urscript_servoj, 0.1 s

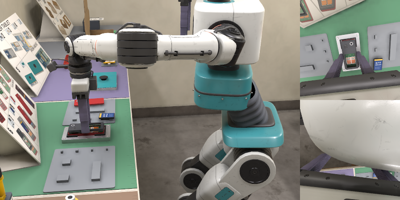R joints 127 32 -69 131 -39 96 -72, 185 -104 1059, 0 0 -100, 0 100 0, 128. L joints 108 52 -114 102 -81 79 62, 463 274 843, 0 0 -100, 26 -97 0, 49. Torso joints 277. Base. Camera 88 1206 1371, 16 -90 -41, -99 -17 -1
servoj([2.2199, 0.5642, -1.2121, 2.2866, -0.6892, 1.6754, -1.2636]) # right
rq_move(0) # right
servoj([1.8911, 0.9072, -1.9936, 1.7788, -1.4095, 1.3745, 1.0764]) # left
rq_move(157) # left
set_torso([0.277])
set_base([0.000, 0.000, 0.0000])

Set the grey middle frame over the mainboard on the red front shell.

servoj([1.8827, 0.9068, -1.9955, 1.7782, -1.4155, 1.3669, 1.0775]) # left
rq_move(160) # left
